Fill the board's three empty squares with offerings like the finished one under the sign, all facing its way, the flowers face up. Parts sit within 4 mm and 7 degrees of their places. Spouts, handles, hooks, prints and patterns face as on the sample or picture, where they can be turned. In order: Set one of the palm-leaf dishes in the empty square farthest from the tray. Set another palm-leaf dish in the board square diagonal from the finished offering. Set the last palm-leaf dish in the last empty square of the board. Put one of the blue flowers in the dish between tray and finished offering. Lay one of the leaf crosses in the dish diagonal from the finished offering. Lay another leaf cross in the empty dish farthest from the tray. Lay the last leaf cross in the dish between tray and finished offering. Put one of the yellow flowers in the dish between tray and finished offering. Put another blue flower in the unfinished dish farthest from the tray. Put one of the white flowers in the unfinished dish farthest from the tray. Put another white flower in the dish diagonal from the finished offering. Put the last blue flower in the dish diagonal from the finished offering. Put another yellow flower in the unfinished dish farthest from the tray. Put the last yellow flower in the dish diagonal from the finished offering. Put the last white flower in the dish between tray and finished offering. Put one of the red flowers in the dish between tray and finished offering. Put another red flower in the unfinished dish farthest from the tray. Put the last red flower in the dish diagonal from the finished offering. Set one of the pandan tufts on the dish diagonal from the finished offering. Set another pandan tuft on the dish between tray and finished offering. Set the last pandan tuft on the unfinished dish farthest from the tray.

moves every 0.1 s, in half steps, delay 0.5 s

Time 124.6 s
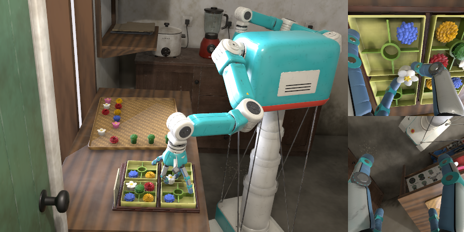C526 R590630712500600500406500466126t500427623i572500623m500572623r428500623e656594737 L507682506493599508429500429029t500520623i589500614m500479623r410500613e571635541

L500526500
L500524500
L500518500
L500508500
hold
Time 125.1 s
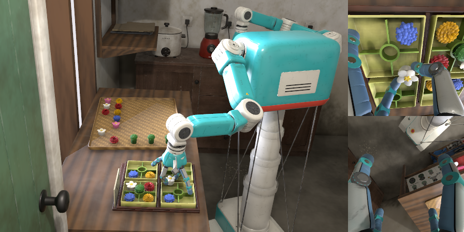C526 R590630712500600500406500466126t500427623i572500623m500572623r428500623e656594737 L507684506493599507429500429029t500520623i589500614m500479623r410500613e571635542

hold
hold
L500498500t500498499m500502499
Lt500499500m500501500
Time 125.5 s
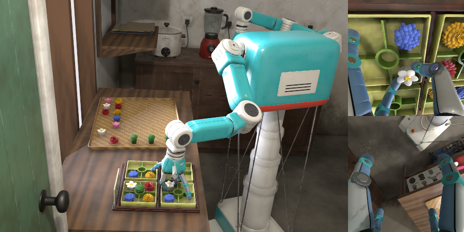C526 R590630712500600500406500466126t500427623i572500623m500572623r428500623e656594737 L506689506493599508429500429029t500520623i589500614m500479623r410500613e570637542

Lt500502500m500498500
Lt500503500m500497500
Lt500504500m500496500
hold
Lt500502500i503500498r497500498
Li504500497r496500497
L500488500i506500496r496500497
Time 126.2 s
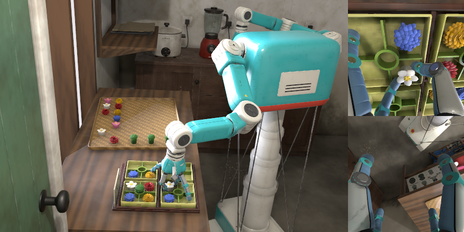C526 R590630712500600500406500466126t500427623i572500623m500572623r428500623e656594737 L506689506493599507429500429031t500522624i589500614m500477624r410500613e570637543

L500468500r496500497
L492456511500506500500i503500498m500501500
L476460531500518500500i501500499e491494496
L461470550498528501500e481502499
L453480561497532499500e477504499
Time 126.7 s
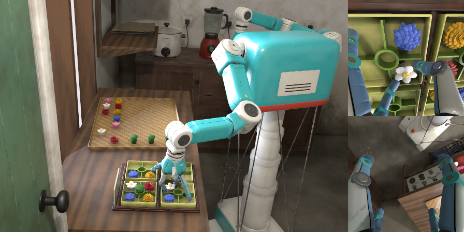C526 R590630712500600500406500466126t500427623i572500623m500572623r428500623e656594737 L506689506493599507429500429038t500525623i591500612m500474624r408500612e570637543

L452490564499534498500e470504498
L451496566499536498500e465506498
L449496567497536499500e462506500
L450496564498536501500
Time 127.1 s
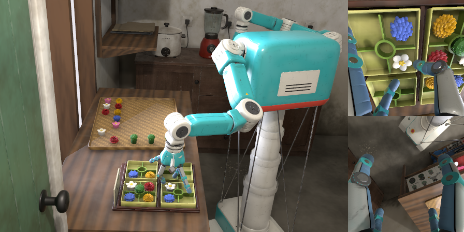C526 R590630712500600500406500466126t500427623i572500623m500572623r428500623e656594737 L504682509493599508425500433038t500525623i596500609m500474624r404500609e570635541

L448498565500536500500
L450498564500534500500
L450498564498534501500
L450498564498534501500e448506509
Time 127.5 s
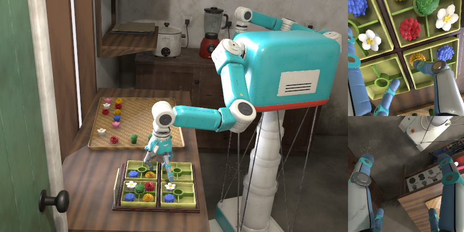C526 R590630712500600500406500466126t500427623i572500623m500572623r428500623e656594737 L493680523496600507411500455037t500525623i596500609m500475624r404500609e564636541

L450496564498536501500e445506511
L449496567498536501500e443502512
L449496567498536501500e441500513
L450498564498536501500e440498515
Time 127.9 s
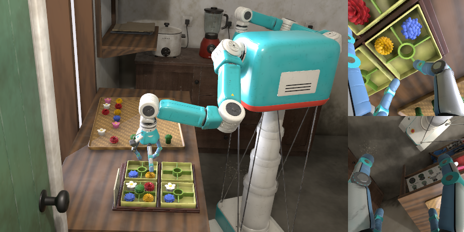C526 R590630712500600500406500466126t500427623i572500623m500572623r428500623e656594737 L482680537499600507402500481037t500525623i596500609m500475624r404500609e554636541

L450498564498536501500e440496518
L450496564498534501500e440496523
L451496566498534501500e439496525
L451498566498536501500e438494528
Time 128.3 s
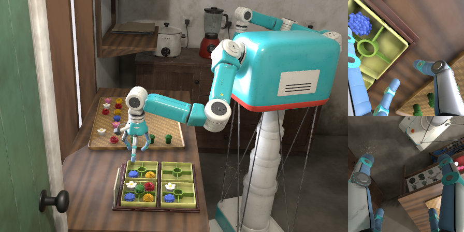C526 R590630712500600500406500466126t500427623i572500623m500572623r428500623e656594737 L471679552500600506400500508037t500525623i596500609m500475624r404500609e542637543

L450498564499536503500e440494532
L450496564499534503500e442492535
L450496564499534503500e442492540
L450496564499536503500
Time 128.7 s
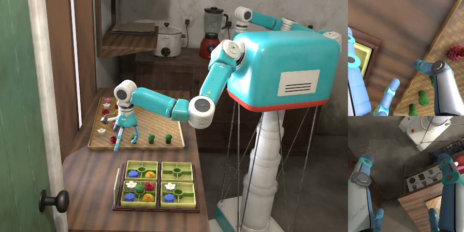C526 R590630712500600500406500466126t500427623i572500623m500572623r428500623e656594737 L460679566501600504406500534037t500525623i596500609m500475624r404500609e529636547

L451498566499536503500
L450498564499534503500
L455496560499532503500
L460496553499530503500
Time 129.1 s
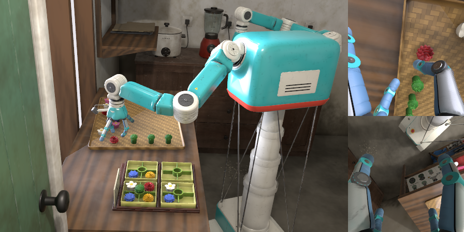C526 R590630712500600500406500466126t500427623i572500623m500572623r428500623e656594737 L449679581501600502419500558037t500525623i596500609m500475624r404500609e515635554

L469496544498520501500
L475496534
L484498522501502502500
L493498508
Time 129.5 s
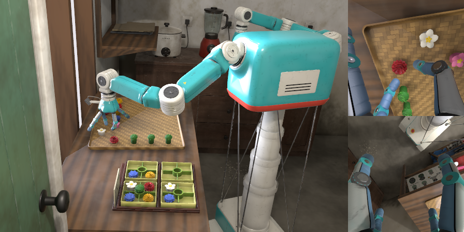C526 R590630712500600500406500466126t500427623i572500623m500572623r428500623e656594737 L438679595500600501437499578037t500525623i596500609m500475624r404500609e503632564

hold
hold
hold
L499522498t500505500m500495500e502516508
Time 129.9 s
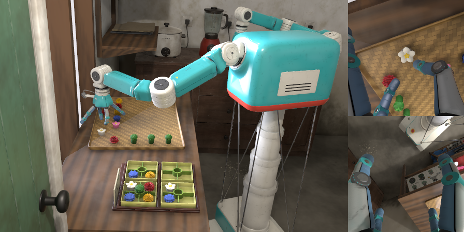C526 R590630712500600500406500466126t500427623i572500623m500572623r428500623e656594737 L430679605500600500450500586037t500525623i596500609m500475624r404500609e495629573

L498542496e502524512
L499550498e504524512
L500544500e504522512
L500536500500500500500e503516510
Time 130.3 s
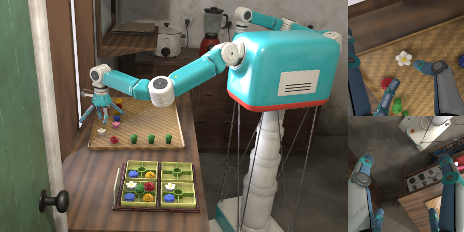C526 R590630712500600500406500466126t500427623i572500623m500572623r428500623e656594737 L429679606499600500450499587037t500525623i596500609m500475624r404500609e494629574

L500524500
L500512500
hold
hold
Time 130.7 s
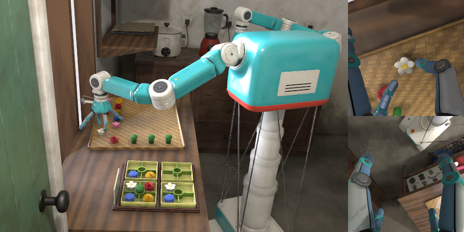C526 R590630712500600500406500466126t500427623i572500623m500572623r428500623e656594737 L429688606499600500450500587046t500530623i596500609m500471624r404500609e495633576

hold
Lt500494500m500506500
hold
Lt500494500m500506500
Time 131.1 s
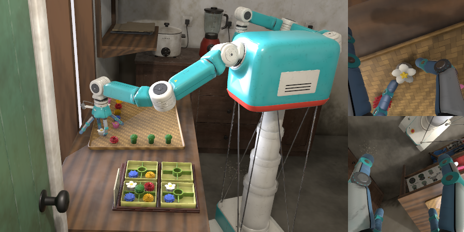C526 R590630712500600500406500466126t500427623i572500623m500572623r428500623e656594737 L429693606500600500450500587047t500530623i596500609m500470624r404500609e495635577

Lt500494500m500506500
Lt500494500m500506500
Lt500494500m500507500
Lt500497499i499500501m500505498r501500501
Lt500498498i497500503r503500502
L501488497i496500503r504500503
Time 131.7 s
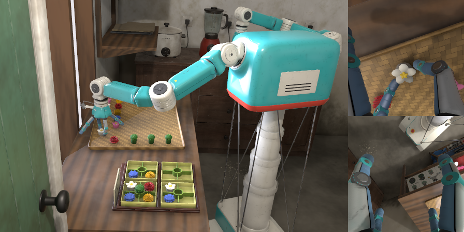C526 R590630712500600500406500466126t500427623i572500623m500572623r428500623e656594737 L429693606500600500450500587036t500524623i596500609m500475624r404500609e495635577

L501468497r504500503
L509448491500504500500
L525438478500512500500i498500502r502500502
L545446461500522500500
L562466445500530500500e551494430
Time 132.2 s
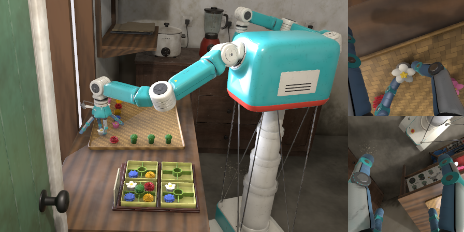C526 R590630712500600500406500466126t500427623i572500623m500572623r428500623e656594737 L429693606500600500450500587031t500522624i595500609m500478624r405500610e495635577

L572482435500536500500i499500500r501500501
L574492434500538500500i502500499
L573498437500536500500
L573500437500536500500i499500500
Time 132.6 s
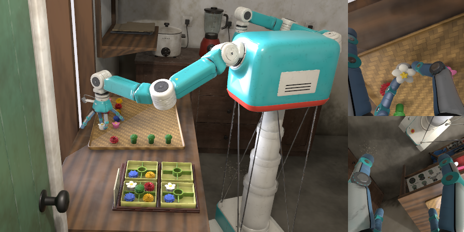C526 R590630713500600500406500466126t500427623i572500623m500572623r428500623e656594737 L431683604500600500453500589030t500522623i592500612m500478623r409500612e496631572

L573500437500536500500i498500501r499500499e576490447
L575500436500536500500e580488451
L575498436500536500500e586502462
L572498435500536500500r501500500e588516474
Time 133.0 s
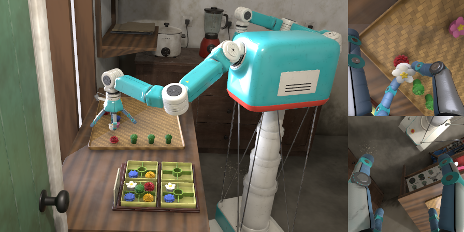C526 R590630712500600500406500466126t500427623i572500623m500572623r428500623e656594737 L446679591499600500478500597030t500522623i590500613m500479623r409500613e509629556

L572500435500538500500e588522483
L571500438498538501500e590526491
L573500437498538501500e591516493
L575500436500538500500e588508497
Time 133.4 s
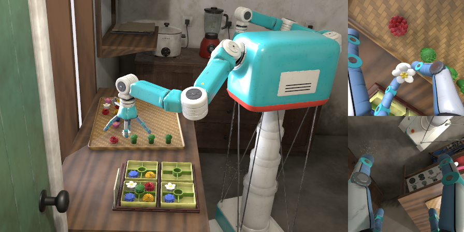C526 R590630712500600500406500466126t500427623i572500623m500572623r428500623e656594737 L462679577499600500505500600030t500521623i590500614m500479623r409500613e527627543

L573500437500536500500e588508504
L573500437500536500500e583514513
L568502440497536499500e574514516
L560504446497532499500e563514517
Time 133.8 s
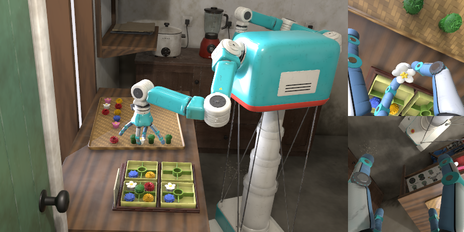C526 R590630712500600500406500466126t500427623i572500623m500572623r428500623e656594737 L478679563499600501533500594030t500521623i589500614m500479623r411500613e547631539

L547506457500522500500e548514518
L534508471500510500500e533518519
L520508483e516518517
Le505512509
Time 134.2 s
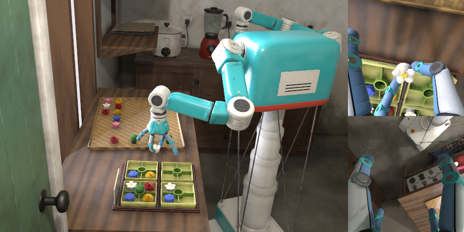C526 R590630712500600500406500466126t500427623i572500623m500572623r428500623e656594737 L494679550499600501557500582030t500521623i589500614m500479623r410500613e566633540

hold
hold
hold
hold
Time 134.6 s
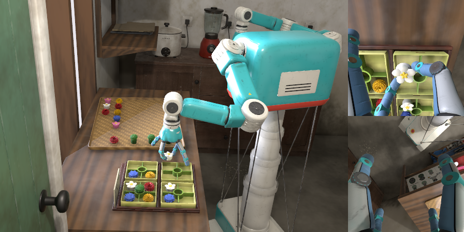C526 R590630712500600500406500466126t500427623i572500623m500572623r428500623e656594737 L505681540499600500570500571030t500521623i589500614m500479623r410500613e577636544

L499502498
L500508496
L498510496
L498512496
L499520498
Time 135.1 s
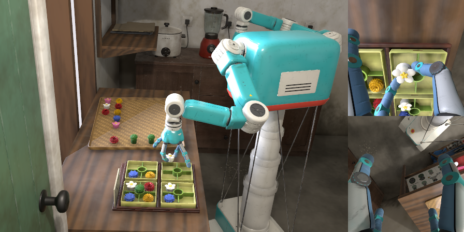C526 R590630712500600500406500466126t500427623i572500623m500572623r428500623e656594737 L506681539500600500570500571030t500521623i589500614m500479623r410500613e578638545

L500528500
L500526500
L500518500
L500510500
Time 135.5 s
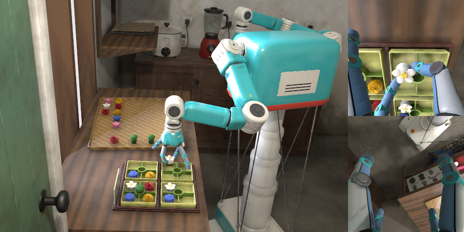C526 R590630712500600500406500466126t500427623i572500623m500572623r428500623e656594737 L506683539500600500570500571030t500521623i589500614m500479623r410500613e578638545

L500502500
hold
hold
Lt500499500m500501500
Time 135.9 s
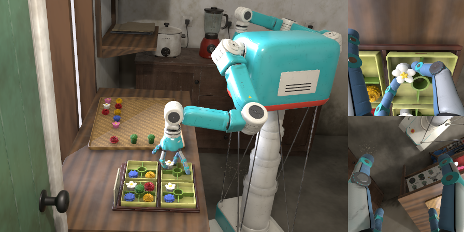C526 R590630712500600500406500466126t500427623i572500623m500572623r428500623e656594737 L506689538500600500570500571030t500521623i589500614m500479623r410500613e578640546

Lt500499500m500501500
Lt500502500m500498500
Lt500503500m500497500
Lt500504500m500497500
Lt500502500i501500499m500497500r499500499
Li504500497r496500498
Li505500497r496500497
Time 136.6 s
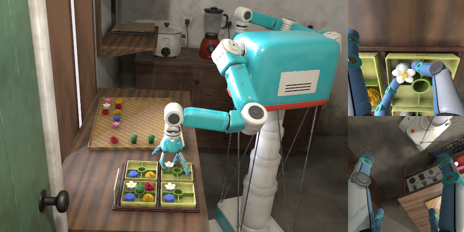C526 R590630712500600500406500466126t500427623i572500623m500572623r428500623e656594737 L506690539500600500570500571030t500522623i589500614m500478624r410500613e578641547

L500488500i504500497r496500497
L500468500i503500498r498500498e500494496
L493456513i502500498r498500498
L477456539502498499500r498500498
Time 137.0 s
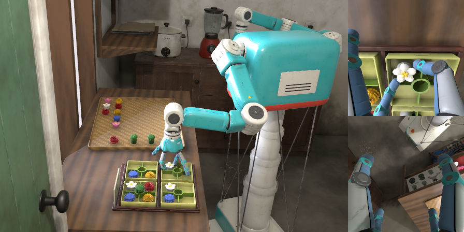C526 R590630712500600500406500466126t500427623i572500623m500572623r428500623e656594737 L506690538500600500570500571037t500525623i590500613m500475624r410500613e578641547

L462466561503494501500
L452480577503494501500r498500498e446524504
L448490586501492502500i502500498r498500498e436534511
L446496587501492502500i502500498e430532514
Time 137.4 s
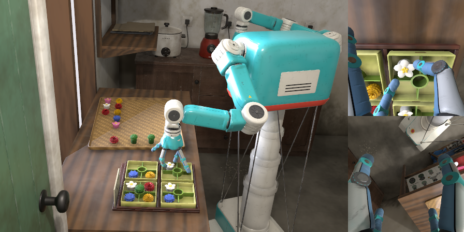C526 R590630712500600500406500466126t500427623i572500623m500572623r428500623e656594737 L506686539500600500570500571038t500525623i595500610m500474624r408500612e578640546

L444496588503492501500e429516506
L444496588504492503500i502500498r496500497e426500501
L446496587502492504500i502500498e424488497
L448496586503492501500i504500496e419484500
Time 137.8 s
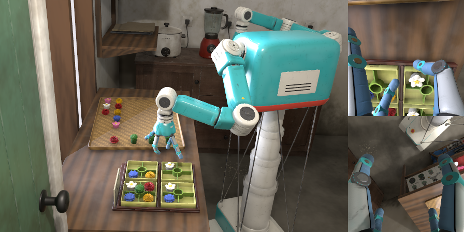C526 R590630712500600500406500466126t500427623i572500623m500572623r428500623e656594737 L497680553499600501567500574038t500525623i593500611m500474624r409500613e569641545

L446498587503492501500r497500497e413484507
L446498587504492503500r497500497e412480512
L447496589502492504500r497500497e413486523
L447496589501492502500r498500498e412484530
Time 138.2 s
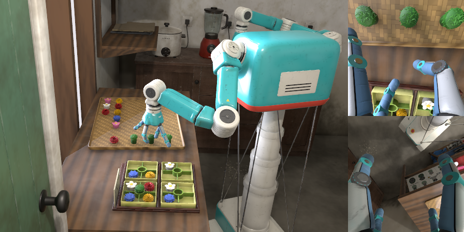C526 R590630712500600500406500466126t500427623i572500623m500572623r428500623e656594737 L485679572497600502563500578038t500525623i592500612m500474624r409500613e554645546

L446496587503492501500e414484538
L446496587504492503500e418478541
L448496586502492504500r498500498e422486550
L448496586502492504500r498500498
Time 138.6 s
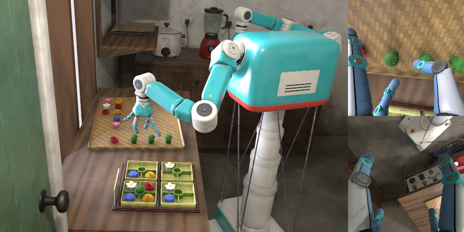C526 R590630712500600500406500466126t500427623i572500623m500572623r428500623e656594737 L473679592495600503558500582038t500525623i592500612m500474624r407500612e535641548

L446498587503492501500r498500498
L446496587503494501500
L450496581502494504500e449504574
L456496571502494504500r496500497e459504569
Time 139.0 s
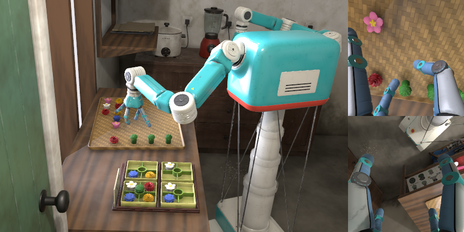C526 R590630712500600500406500466126t500427623i572500623m500572623r428500623e656594737 L461679611494600504553500585038t500525623i592500612m500474624r408500613e515637556

L466496556501496502500e471500556
L476496540501498502500
L487498523r497500497
L495498507r497500497
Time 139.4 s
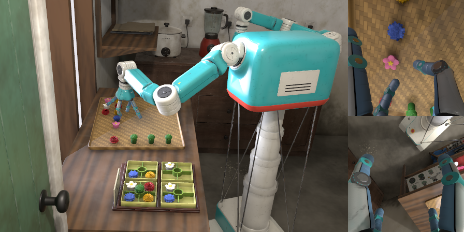C526 R590630712500600500406500466126t500427623i572500623m500572623r428500623e656594737 L449679630492600504548500588038t500525623i592500612m500474624r410500614e500636571

Lr497500497
Lr498500498
hold
L500510500t500505500m500496500
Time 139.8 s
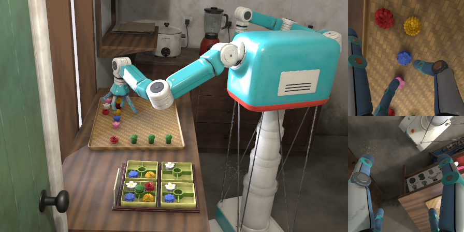C526 R590630713500600500406500466126t500427623i572500623m500572623r428500623e656594737 L442679642491599505545500589038t500525623i592500612m500474624r407500611e493636584

L497530499r498500498
L495544498t500504500r496500496
L496548500
L497540499
L501530497i502500498
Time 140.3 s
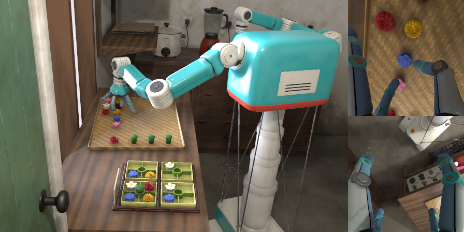C526 R590630712500600500406500466126t500427623i572500623m500572623r428500623e656594737 L441679642491599505545500589038t500525623i592500612m500474624r408500612e492636585

L502518499
hold
Li502500498
hold
